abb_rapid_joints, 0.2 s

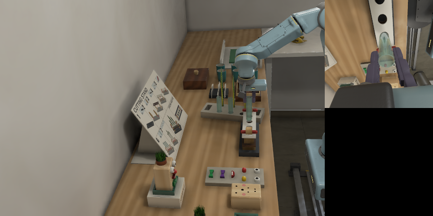R joints 40 9 46 115 -36 70 84, 441 -20 228, 1 -15 -99, -100 -3 -1, 23. Torso joints 496. Camera 439 1421 959, 22 -86 -46, -98 -19 -11
MoveAbsJ [40.1,8.8,46.0,115.4,-36.5,70.3,83.5], vmax, fine, tool0;
g_MoveTo 23.3;
Set_torso [495.7];

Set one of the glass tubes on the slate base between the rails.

MoveAbsJ [38.1,10.1,45.7,117.5,-36.2,67.2,90.2], vmax, fine, tool0;
g_MoveTo 13.6;
